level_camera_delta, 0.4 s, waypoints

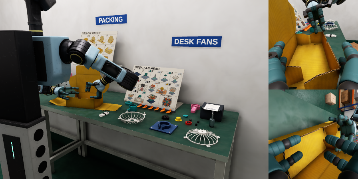R -312 360 1291, -75 66 3, -61 -71 35, 41, tips 19 -29 113, 19 28 113, -19 28 113, -19 -29 113. L -446 368 1358, 96 8 -27, -27 8 -96, 112, tips 19 66 131, 19 -66 131, -19 -67 130, -19 67 131. Base. Camera 455, 0 24 97, 100 0 0

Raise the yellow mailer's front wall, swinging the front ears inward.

R513477499501500498501t500500500i500500500m500500500r500493502 L500510501493500501500t500500500i500499499m500502501r500500500 B500500500
